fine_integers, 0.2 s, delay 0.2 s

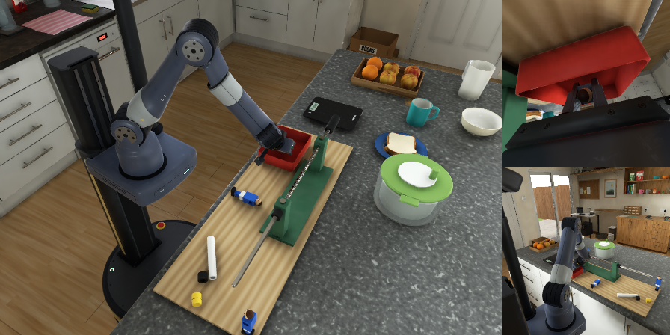R 416 352 46, -8 65 -75, -99 -14 -1, 22. Base. Camera 894 -537 899, -42 60 -69, 82 58 1
41578,35213,4602,-19409,16864,7193,2235,0,0,0

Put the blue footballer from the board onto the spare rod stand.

41529,35277,4610,-19420,16874,7196,4635,8,-1,0
